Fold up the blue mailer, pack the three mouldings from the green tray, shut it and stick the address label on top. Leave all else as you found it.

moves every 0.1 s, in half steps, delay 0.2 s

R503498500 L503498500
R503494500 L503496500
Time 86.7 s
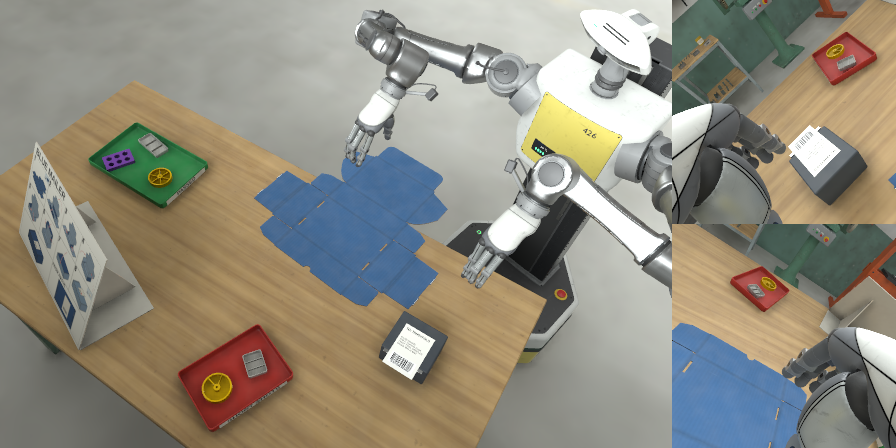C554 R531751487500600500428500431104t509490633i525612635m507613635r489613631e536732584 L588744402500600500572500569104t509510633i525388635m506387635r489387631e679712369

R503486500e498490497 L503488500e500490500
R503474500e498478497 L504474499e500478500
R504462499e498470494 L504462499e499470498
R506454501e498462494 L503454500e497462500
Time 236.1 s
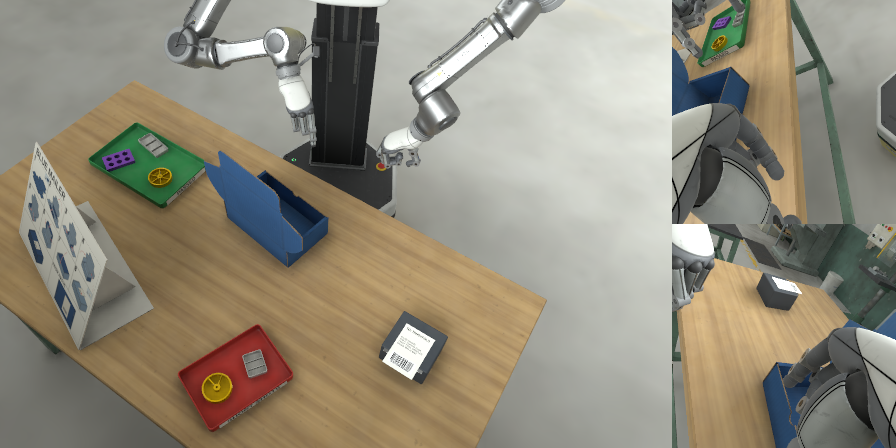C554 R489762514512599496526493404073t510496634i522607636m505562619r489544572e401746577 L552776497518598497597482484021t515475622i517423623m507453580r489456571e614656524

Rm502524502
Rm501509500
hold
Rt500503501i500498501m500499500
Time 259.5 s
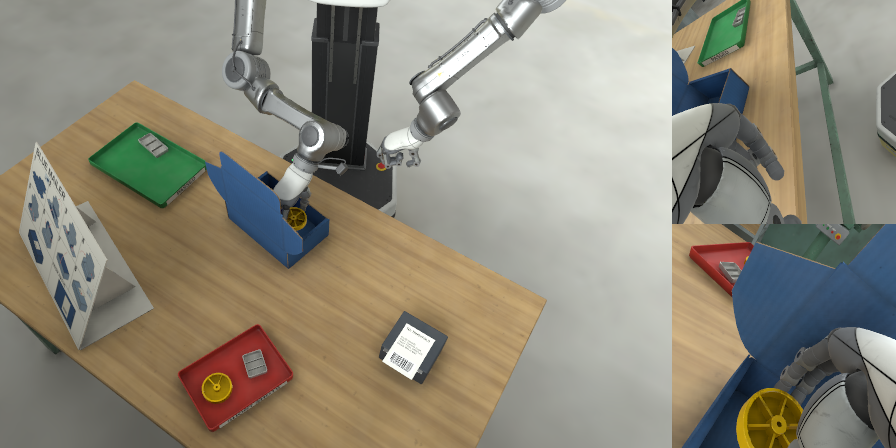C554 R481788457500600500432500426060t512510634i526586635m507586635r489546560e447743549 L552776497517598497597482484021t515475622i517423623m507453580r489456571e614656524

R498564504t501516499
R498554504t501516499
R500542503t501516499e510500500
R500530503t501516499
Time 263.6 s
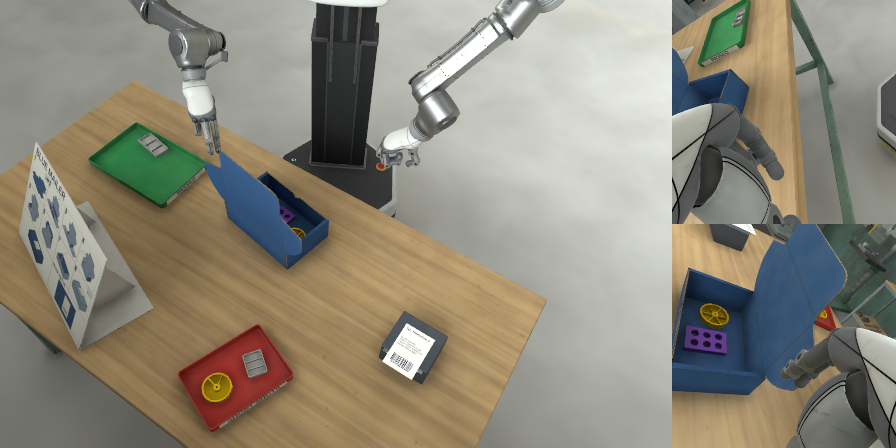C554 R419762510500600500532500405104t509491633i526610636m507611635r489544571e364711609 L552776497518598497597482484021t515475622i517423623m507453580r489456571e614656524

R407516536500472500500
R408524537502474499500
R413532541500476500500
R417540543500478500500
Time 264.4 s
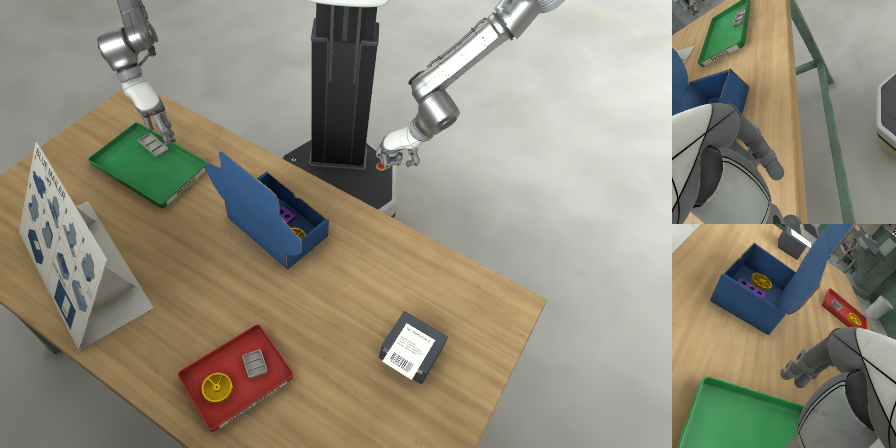C554 R381778527500600499564499423104t509491633i526610636m507611635r489544571e358684622 L552776497518598497597482484021t515475622i517423623m507453580r489456571e614656524

R453572554501488502500
R460576553500490500500
R473560541500494500500
R489528521
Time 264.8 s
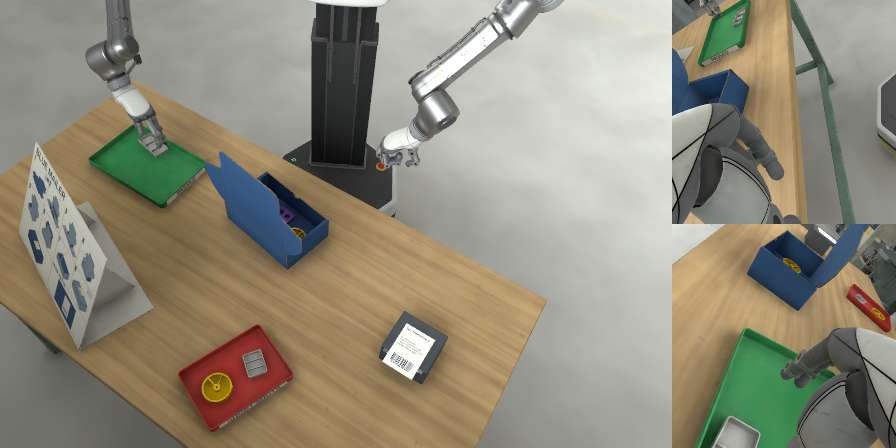C554 R370794538501600499571499429104t509491633i526610636m507611635r489544571e360696627 L552776497518598497597482484021t515475622i517423623m507453580r489456571e614656524

hold
hold
hold
hold
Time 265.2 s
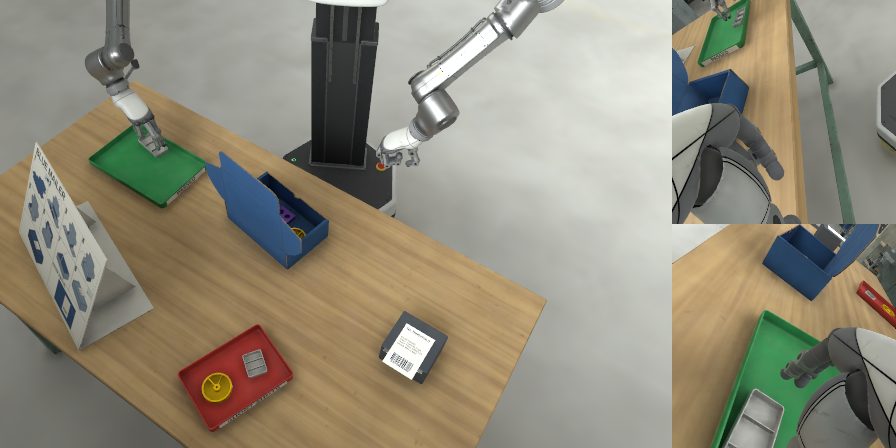C554 R368798541500600500571500430104t509491633i526610636m507611635r489544571e360698628 L552776497518598497597482484021t515475622i517423623m507453580r489456571e615656524

hold
R502494503
R502494503
hold
hold
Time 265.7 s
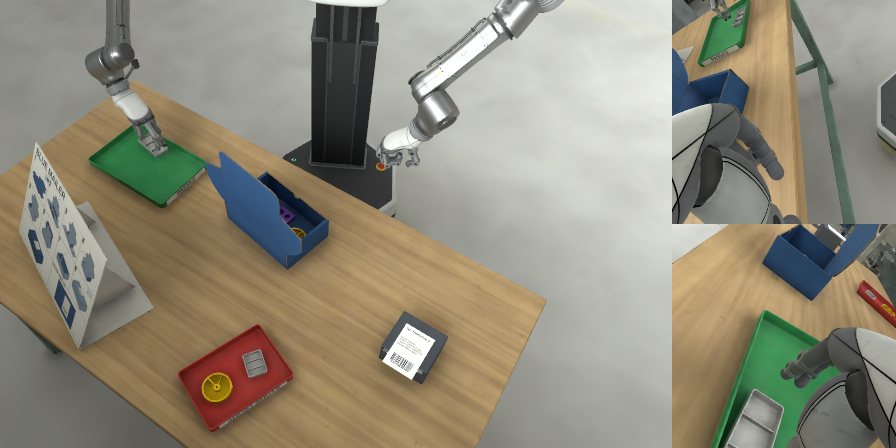C554 R368797541500600500571500430104t509491633i526610636m507611635r489544571e360698628 L552776497518598497597482484021t515475622i517423623m507453580r489456571e614656524

R502528503500496500500
R502554503501494502500
R503552500
R504536502500498500500
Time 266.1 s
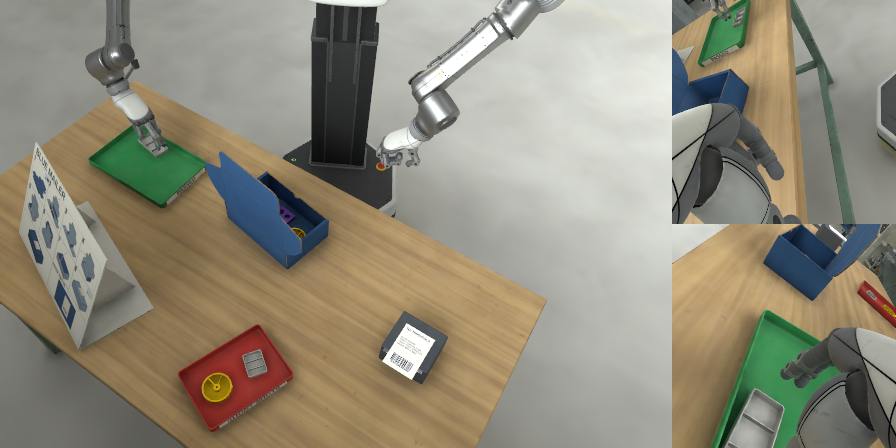C554 R368802541500600500572500431104t509491633i526610636m507611635r489544571e362704627 L552776497518598497597482484021t515475622i517423623m507453580r489456571e614656524

R504518502
hold
hold
R501498502t500503500m500497500
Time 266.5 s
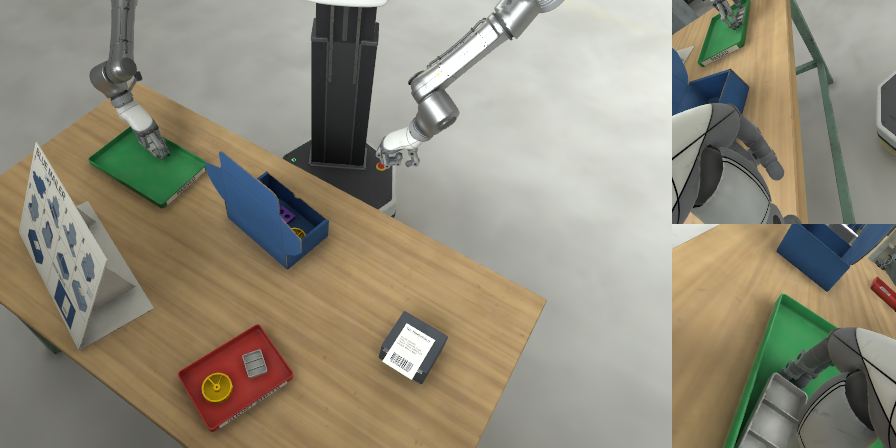C554 R368809541500600500573500432104t509491633i526610636m507611635r489544571e363708626 L552776497518598497597482484021t515475622i517423623m507453580r489456571e614656524

Rt501506501i500498500m500494501
Rt501506500m500494500
Rt501505500m500494500
Rt500499500i500505498m500495500
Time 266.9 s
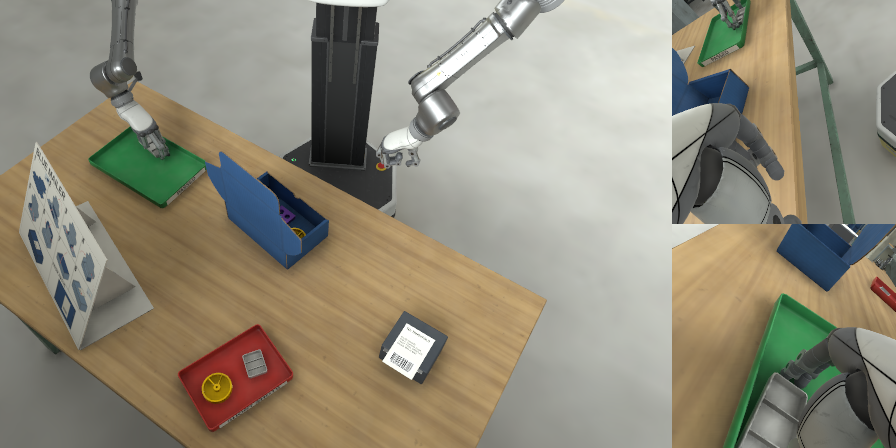C554 R369809541500600500573500432098t509495634i526607636m507609635r489544571e363708626 L552776497518598497597482484021t515475622i517423623m507453580r489456571e614656524

Rm500494500
Rm500494500
Rt500501500
Rt500508501i500503499m500499500
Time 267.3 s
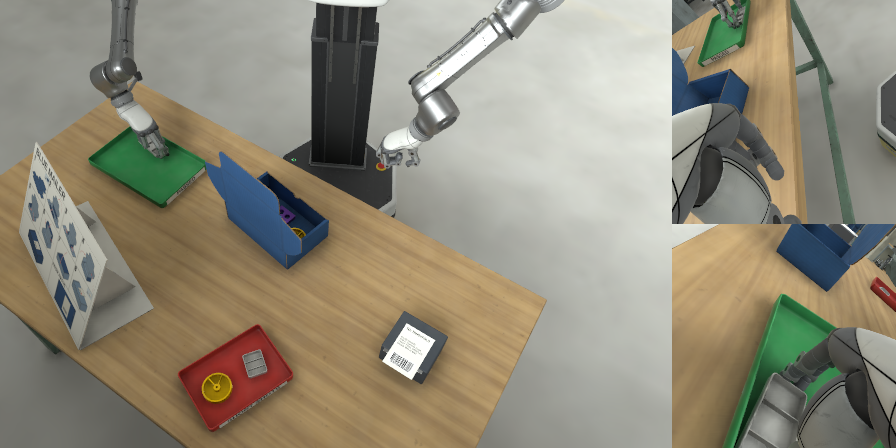C554 R368809541500600500573500432096t509493633i525607636m507604635r489544571e363708626 L552776497518598497597482484021t515475622i517423623m507453580r489456571e614656524

Rt501514502i500500501m500496501r500500497
Rt501519503i500498501m500494501
Rt500515502i500497501m500491500r500500497
Rt500514501i500496501m500488500r500500497
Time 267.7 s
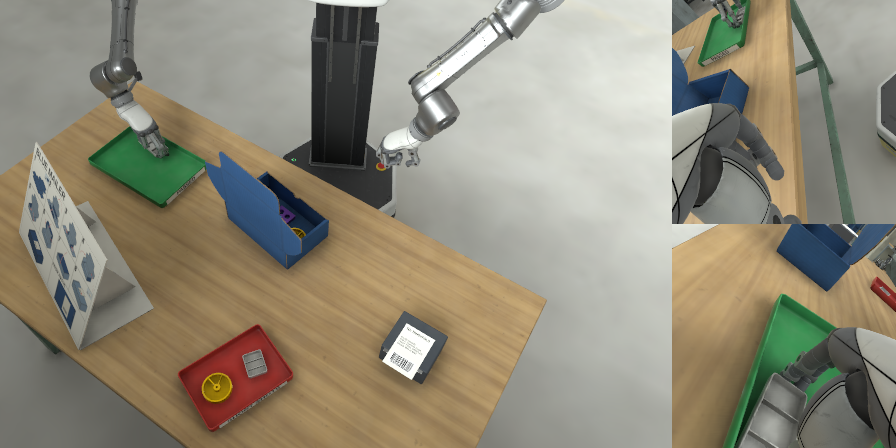C554 R368809541500600500573500432094t510496634i525607636m507604635r489544570e363708626 L552776497518598497597482484021t515475622i517423623m507453580r489456571e614656524

Rt499513501r500500497
Rt499513501r500500497
Rt500515502m500489500r500501497
R500498503t500515502m500490500r500501497
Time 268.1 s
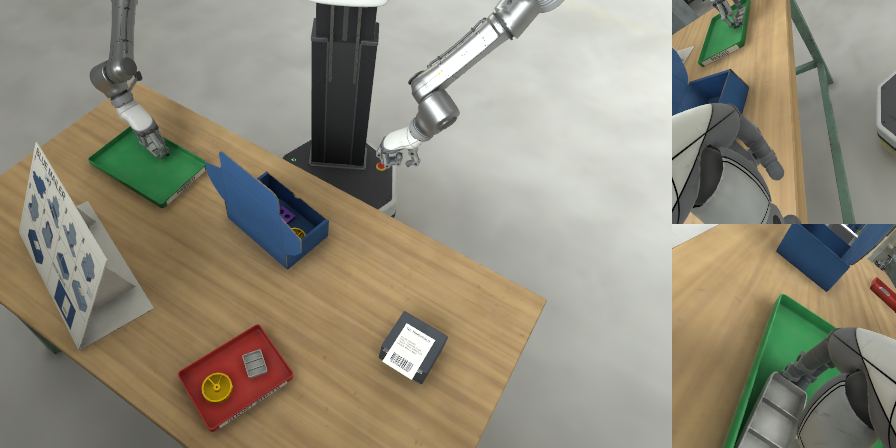C554 R369809541500600500573500432092t510496634i525606637m507604635r489544566e363708626 L552776497518598497597482484021t515475622i517423623m507453580r489456571e614656524

R500496503t499515502r500501497
R501494502t500516502r500501497
Rt499516501i500498500
Rt499516501r500501498
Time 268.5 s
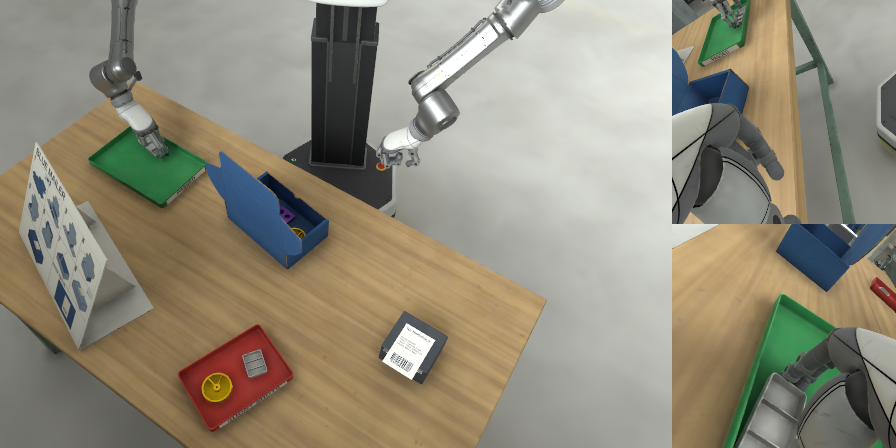C554 R368808541500600500573500432093t510496634i525606637m507603635r489545562e363708626 L552776497518598497597482484021t515475622i517423623m507453580r489456571e614656524

Rt499516501r500501499
Rt499516502
Rt499516502i500499500
Rt499516502
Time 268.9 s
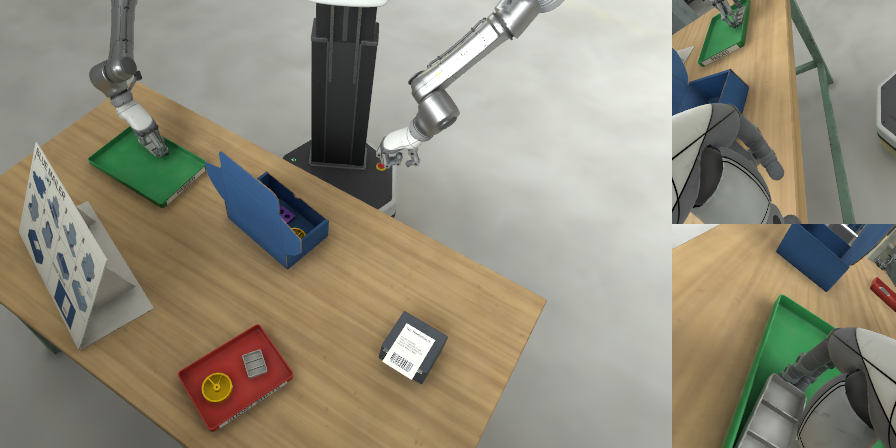C554 R368808541500600500573500432092t510495634i526605637m507603635r489546560e363708626 L552776497518598497597482484021t515475622i517423623m507453580r489456571e614656524

Rt499517501
Rt500512501m500493499
Rt500504501i500500501m500498500
Rt500499500m500501500
hold
Rt500499500m500501500
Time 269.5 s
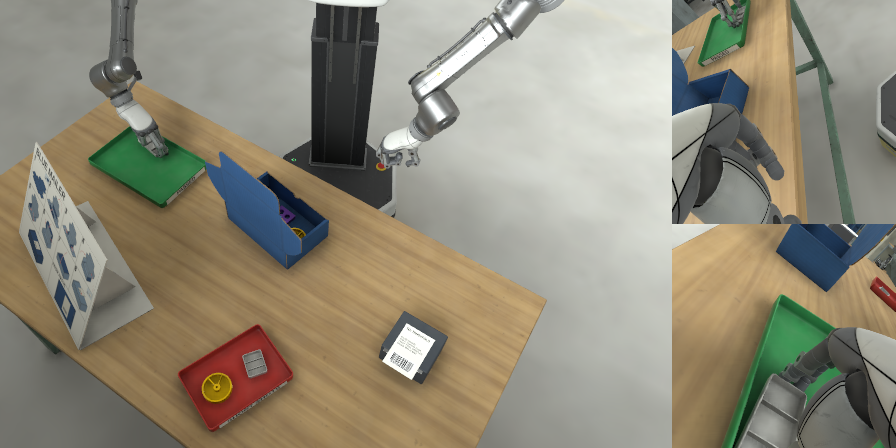C554 R368808541500600500573500432094t509494633i526605637m507604635r489546560e363708626 L552776497518598497597482484021t515475622i517423623m507453580r489456571e614656524

Rm500501500
Rt500499500m500502500
hold
hold
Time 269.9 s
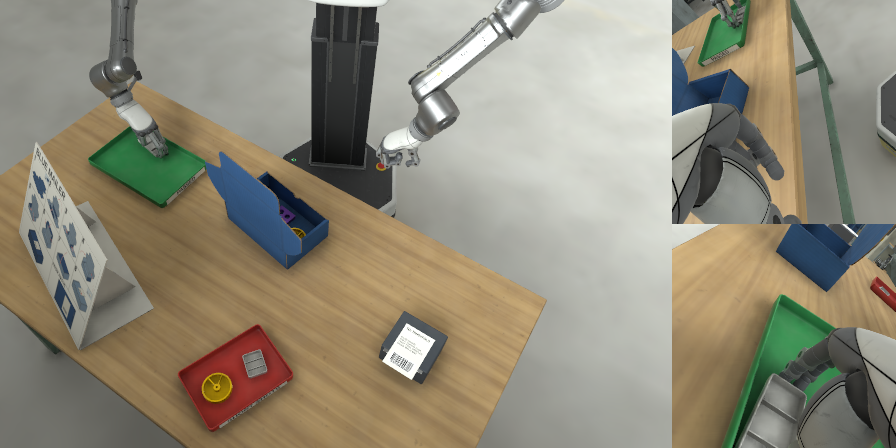C554 R368808541500600500573500432096t509493633i526605637m507605635r489546560e363708626 L552776497518598497597482484021t515475622i517423623m507453580r489456571e614656524

Rt500499500i500502500m500502500r500499503
Ri500505499m500504500r500498506
Ri500505499m500504500r500498508
Ri500504499r500498507
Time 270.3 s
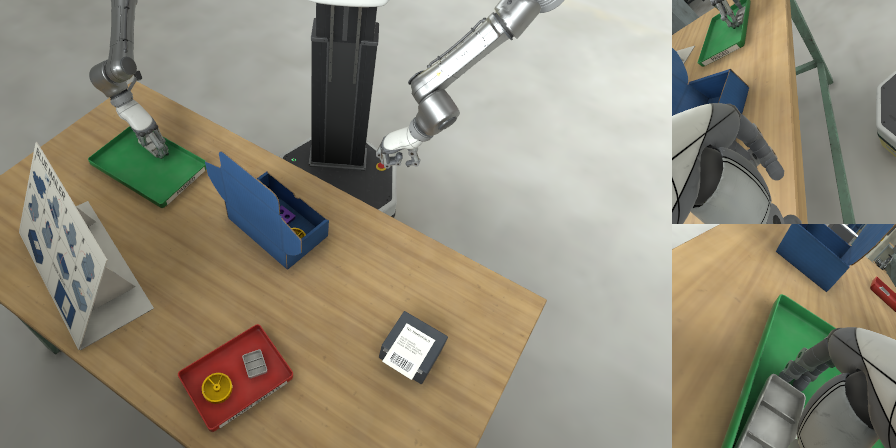C554 R368808541500600500573500432100t509492633i526607636m507608635r489545563e363708626 L552776497518598497597482484021t515475622i517423623m507453580r489456571e614656524

Rr500499505
Rt501504501i500499500m500498500r500500503
Rt501507501i500496500m500495500r500500502
hold
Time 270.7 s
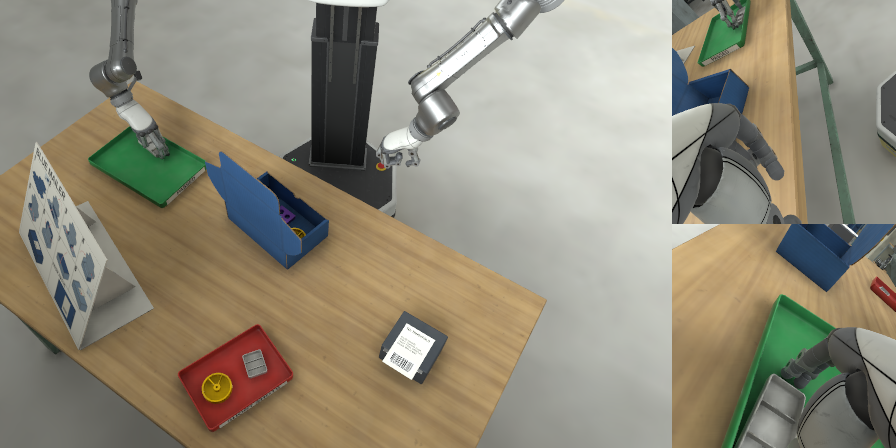C554 R368808541500600500573500432102t509492633i526611635m507610635r489543570e363708626 L552776497518598497597482484021t515475622i517423623m507453580r489456571e614656524

Ri500496500m500495500
Rt500498500i500495500m500501500
Ri500495500
Rt500506501i500499500m500498500
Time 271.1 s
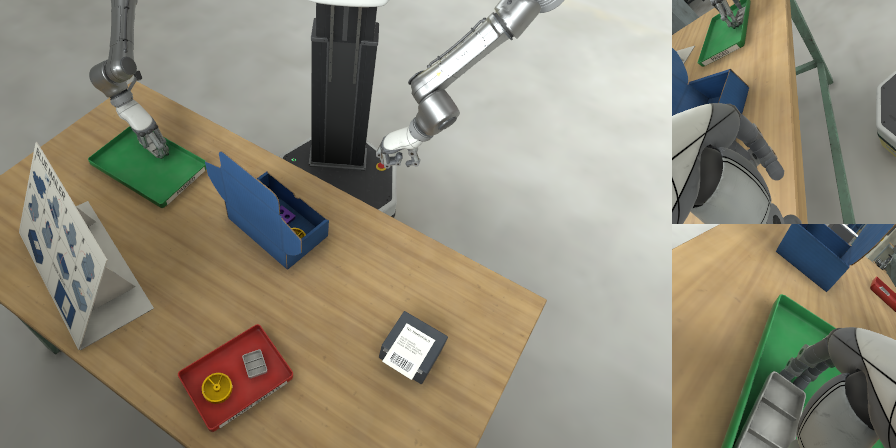C554 R368808541500600500573500432094t510496634i526606635m507606635r489543571e363708626 L552776497518598497597482484021t515475622i517423623m507453580r489456571e614656524

Rt501515502i500499501m500494500r500500497
Rt501520501i499496501m500491500
Rt500515501i499493501r500500497
Rt500513501r500500497
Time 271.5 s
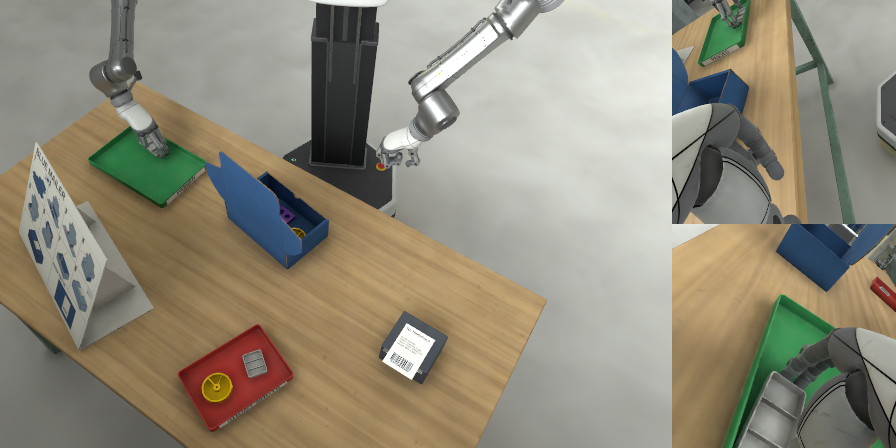C554 R368808541500600500573500432092t510498634i526606635m507606635r489543569e363708626 L552776497518598497597482484021t515475622i517423623m507453580r489456571e614656524

Rt500513501r500500497
Rt500514501r500500497
R502494503t500514501r500501497
R502478503t500514501r500501497
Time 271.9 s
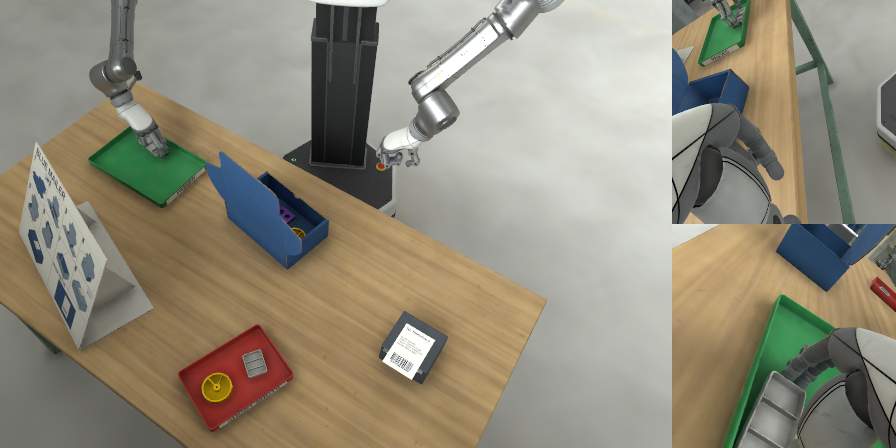C554 R368808541500600500573500432091t510498634i526605635m507606635r489543566e363708626 L552776497518598497597482484021t515475622i517423623m507453580r489456571e614656524

R501458502t500514501r500501497
R503448500t500514501r500501497e489458498
R502454503t500514501
R502472503t500514501r500501498
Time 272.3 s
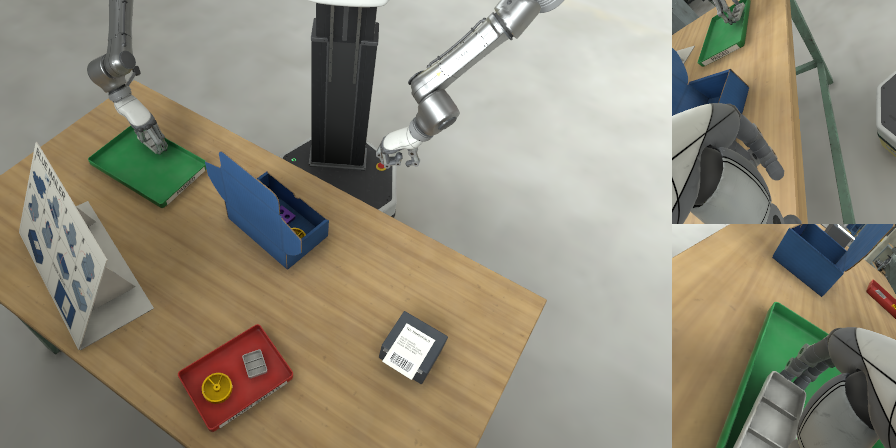C554 R368801541500600500573500432091t510498634i526605635m507606635r489545562e361701627 L552776497518598497597482484021t515475622i517423623m507453580r489456571e614656524

Rt500514501r500502499
R501496502t500514501
Rt499514501
R506492498t499514501
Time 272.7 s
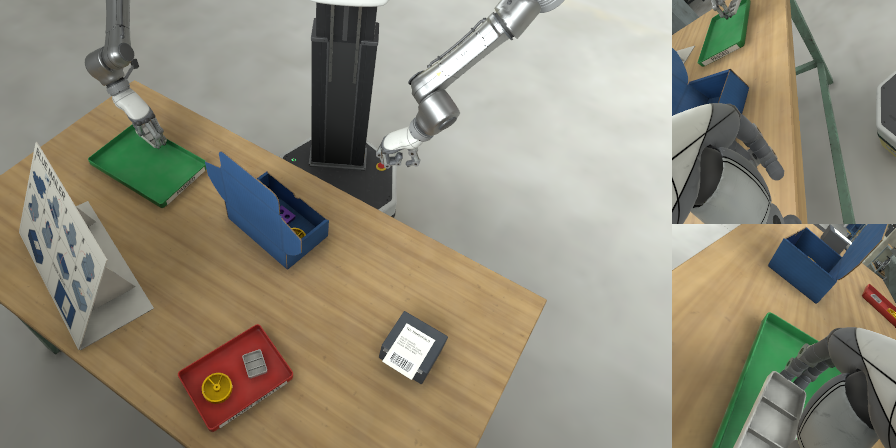C554 R368798541500600500573500432091t510498634i526605635m507606635r489547560e361698627 L552776497518598497597482484021t515475622i517423623m507453580r489456571e614656524

R535472483500504500500t499514501
R566450468498510501500t499514501
R581444464498514501500t499514501
R585448466500516500500t499514501
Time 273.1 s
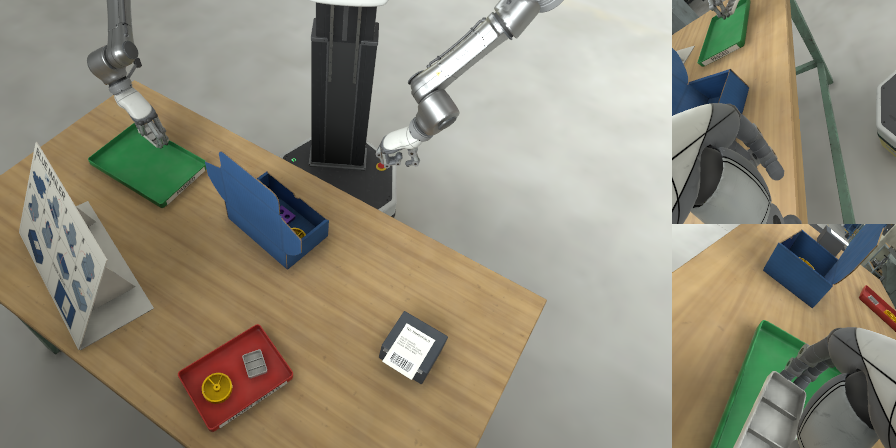C554 R375792537500600500571500429091t510498634i526605635m507606635r489547560e359693626 L551776497518598497597482484021t515475622i517423623m507453580r489456571e614656524

R589452468500520500500t499514501
R593456470499522498500t499514501
R598462471499524498500t499514501
R598468471499526498500t499514501e516596505
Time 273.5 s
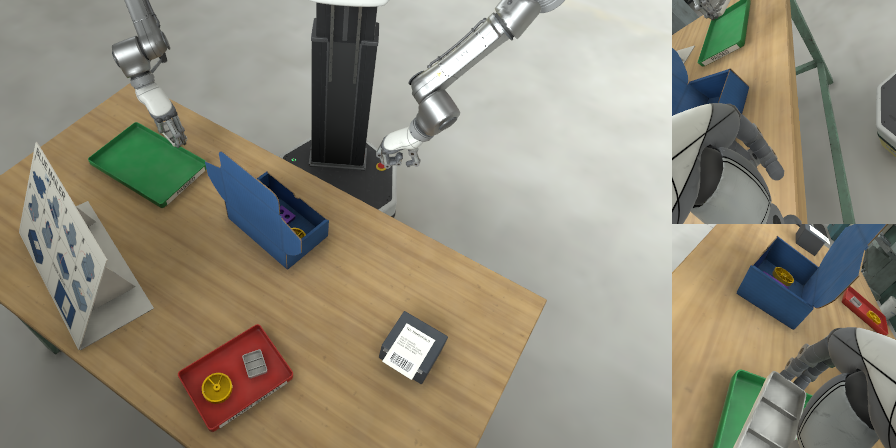C554 R394782529499600501560501420091t510498634i526605635m507606635r489547560e359688622 L552776497518598497597482484021t515475622i517423623m507453580r489456571e614656524

R597474466497530500500t499514501e528622497
R595480463497534500500t499514501
R596488457498538501500t499514501
R593494454500540500500t499514501
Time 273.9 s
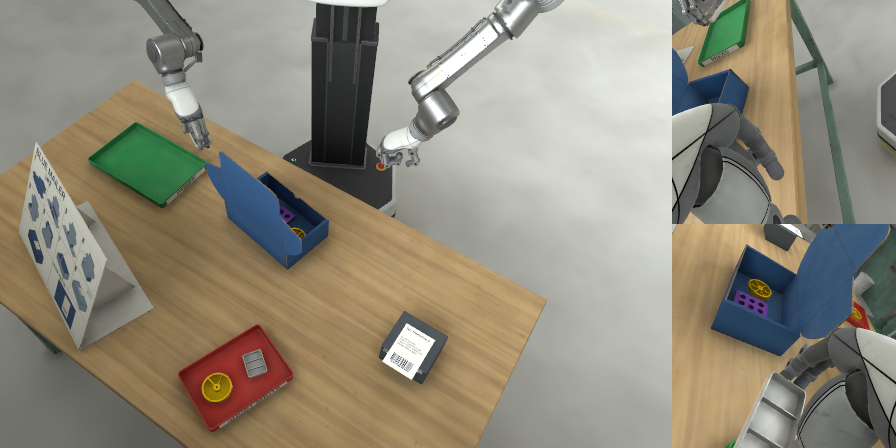C554 R415777522500600500541501409091t510498634i526605635m507606635r489547560e364712621 L552776497518598497597482484021t515475622i517423623m507453580r489456571e614656524

R591500448500542500500t499514501
R586506442498544501500t499514501
R582512435498546501500t499514501
R575516430498548501500t499514501
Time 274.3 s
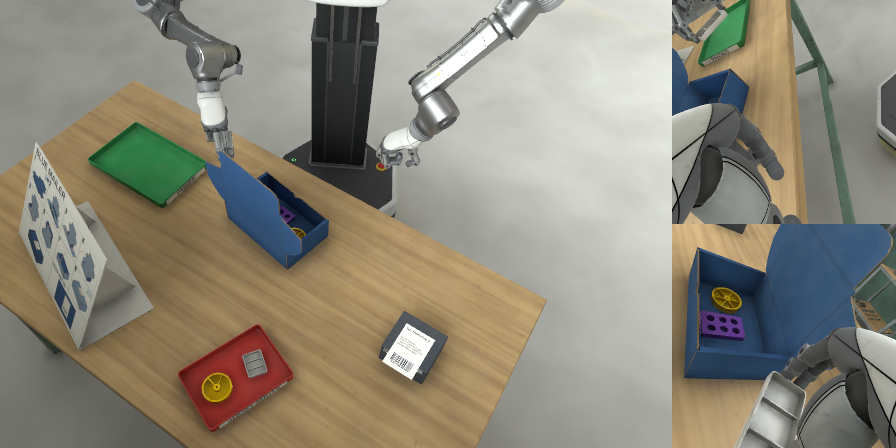C554 R435777510500600501509501400091t510498634i526605635m507606635r489547560e381738606 L552776497518598497597482484021t515475622i517423623m507453580r489456571e614656524

R567522424498548501500t499514501
R561526418498548501500t499514501
R553526414500548503500t499514501
R545526420501544502500t499514501e599512415
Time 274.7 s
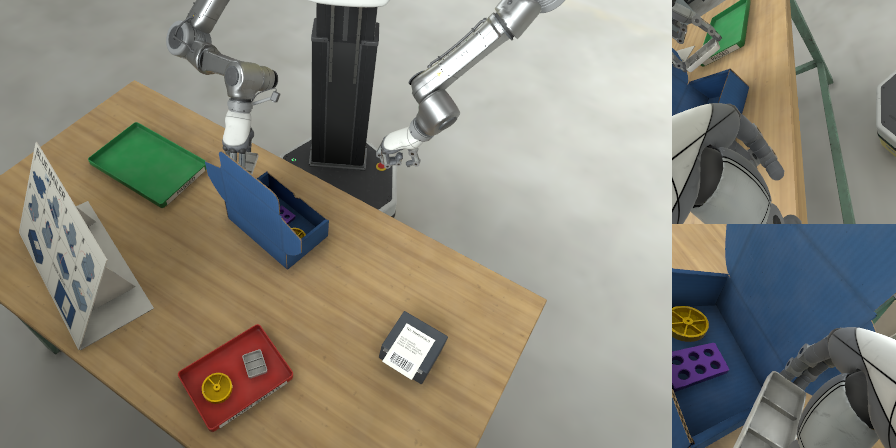C554 R450781493500600500473500404091t510498634i526605635m507606635r489547560e405753587 L552776497518598497597482484021t515475622i517423623m507453580r489456571e614656524

R526516452498526501500t498514501
R506506485498508501500t498514501
R497502502t498514501i500493501
Rt498514501
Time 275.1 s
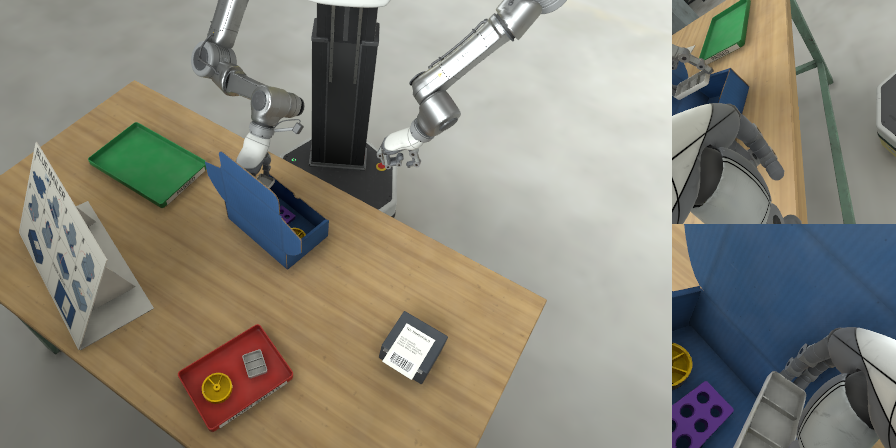C554 R456784481500600500453500412091t510498634i526605635m507606635r489547560e418755575 L552776497517598497597482484021t515475622i517423623m507453580r489456571e614656524

Rt498514501
Rt498514501
R499502498t498514501
R497502500t498514501
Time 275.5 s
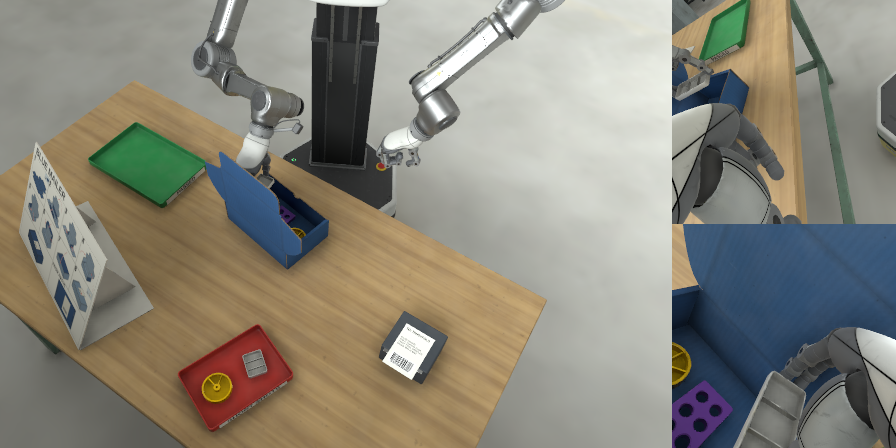C554 R456785482500600500453500412091t510498634i526605635m507606635r489547560e418755575 L552776497518598497597482484021t515475622i517423623m507453580r489456571e614656524

Rt498514501
R497500502t498514501
Rt498514501
Rt498514501
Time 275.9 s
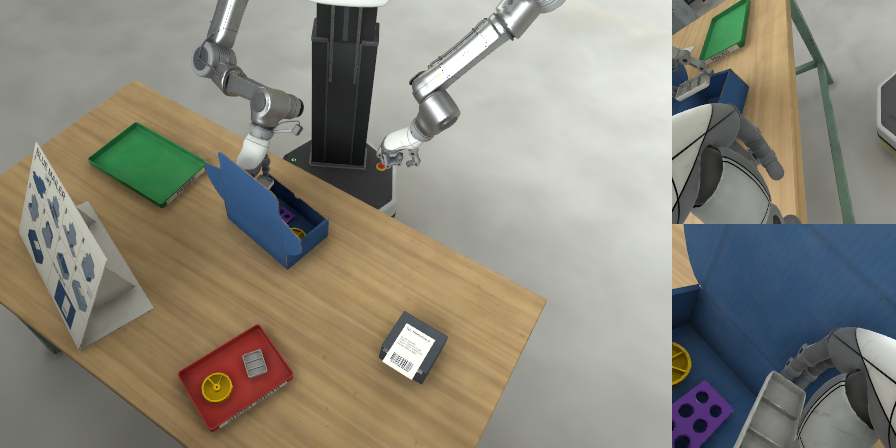C554 R456785481500600500453500412091t510498634i526605635m507606635r489547560e418755575 L552776497518598497597482484021t515475622i517423623m507453580r489456571e614656524

R500510503t498514501
R500536503t498514501
R498560501t498514501
R498568501t498514501
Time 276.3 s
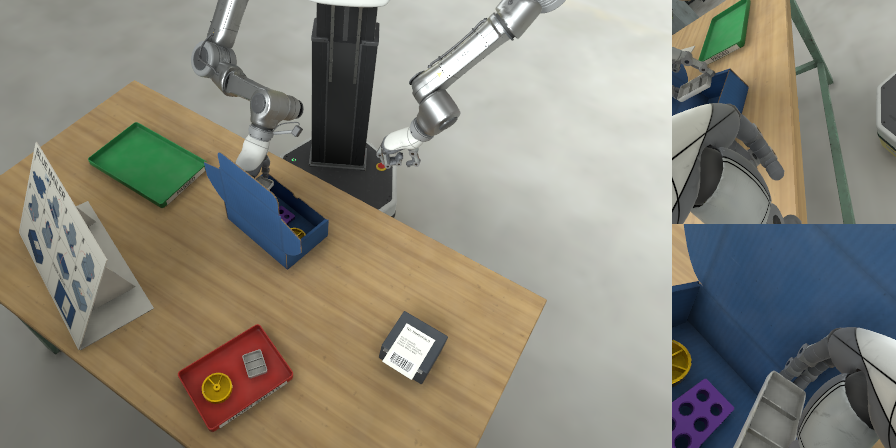C554 R455789481500600500453500412091t510498634i526605635m507606635r489547560e419756577 L552776497518598497597482484021t515475622i517423623m507453580r489456571e614656524

R500566503t498514501
R500556503t498514501e505506506
R498542501t498514501
R498530501t498514501
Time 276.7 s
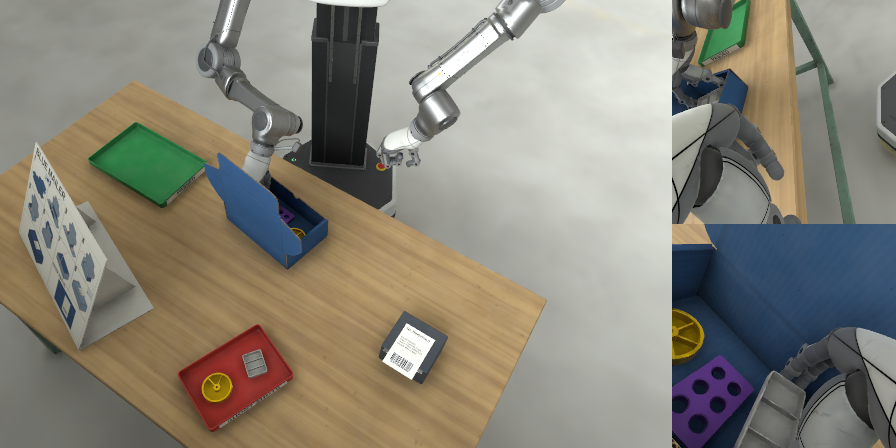C554 R455804481500600500453500412091t510498634i526605635m507606635r489547560e421759580 L552776497518598497597482484021t515475622i517423623m507453580r489456571e614656524

R500520503t498514501
R500508503t499514501
Rt499514501
Rt499514501
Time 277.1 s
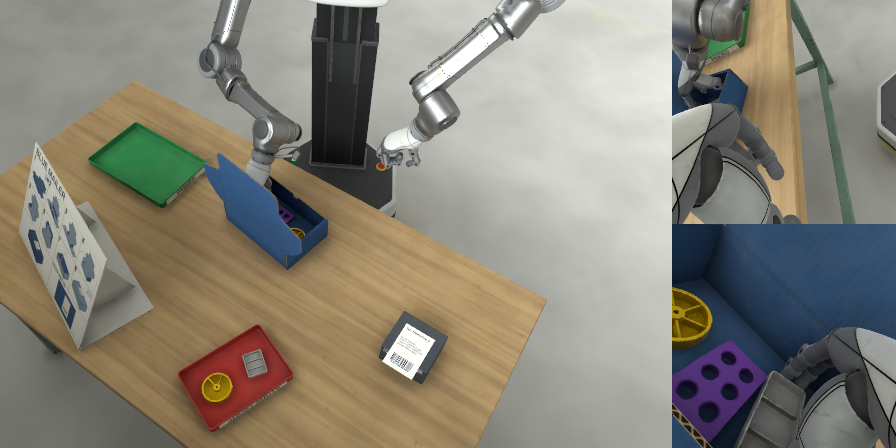C554 R455809481500600500453500412091t510498634i526605635m507606635r489547560e421759580 L552776497518598497597482484021t515475622i517423623m507453580r489456571e614656524

Rt499514501
Rt499514501
Rt499514501
R501496504t499514501
Rt499514501
Rt499514501
Rt499514501
